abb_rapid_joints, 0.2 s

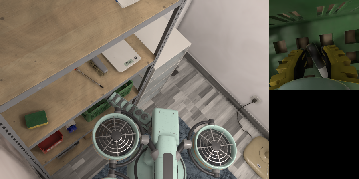R joints -48 25 -5 7 13 -33 -74, 474 453 29, -20 19 -96, 71 71 -1, 30. Torso joints 328. Camera -230 385 1739, 45 -14 -88, 6 -98 19
MoveAbsJ [-48.0,25.0,-5.2,6.9,13.0,-33.0,-74.5], vmax, fine, tool0;
g_MoveTo 29.6;
Set_torso [328.1];

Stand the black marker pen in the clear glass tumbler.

MoveAbsJ [-47.9,24.8,-5.3,6.9,12.9,-32.9,-74.5], vmax, fine, tool0;
g_MoveTo 28.0;
